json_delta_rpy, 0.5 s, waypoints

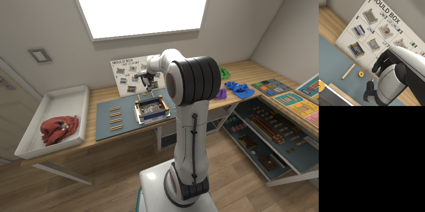R 708 -11 118, 0 -2 -100, 99 12 -1, 17, tips 24 39 154, 25 94 156, 9 62 105, -14 57 94, -30 55 85. Base. Camera 17 130 669, 64 -23 -74, -34 -94 0

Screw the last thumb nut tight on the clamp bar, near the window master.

{"arm": {"position": {"x": 33.7, "y": 10.8, "z": -9.3}, "rotation": {"roll": 0.8, "pitch": -0.6, "yaw": 29.3}, "thumb": {"thumb_x": 0.1, "thumb_y": -0.2, "thumb_z": 0.0}, "index": {"index_x": -0.1, "index_y": -0.6, "index_z": -0.1}, "middle": {"middle_x": -0.8, "middle_y": -0.2, "middle_z": -0.1}, "ring": {"ring_x": 0.3, "ring_y": -0.2, "ring_z": 0.1}, "little": {"little_x": 0.3, "little_y": 0.0, "little_z": 0.0}}, "base": {"forward": -0.1, "left": -0.1, "turn_left": 0.0}}
